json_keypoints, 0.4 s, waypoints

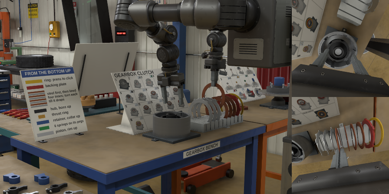R 437 -170 1023, 0 5 -100, 0 -100 -5, 2. L 439 119 975, -2 -15 -99, -99 -14 4, 70. Camera -720 1420 1268, 71 -69 -16, -70 -71 0
{"right": {"points": [436.4, -175.5, 1143.4, 436.8, -159.0, 1024.0, 436.7, -181.1, 1023.0]}, "left": {"points": [441.3, 136.7, 1093.6, 394.0, 112.4, 976.9, 483.3, 125.2, 973.0]}}

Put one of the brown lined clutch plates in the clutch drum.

{"right": {"points": [436.4, -196.0, 1206.6, 436.6, -146.4, 1096.9, 436.5, -165.5, 1090.1]}, "left": {"points": [442.7, 145.4, 1127.7, 396.3, 90.8, 1021.4, 481.3, 118.4, 1008.5]}}
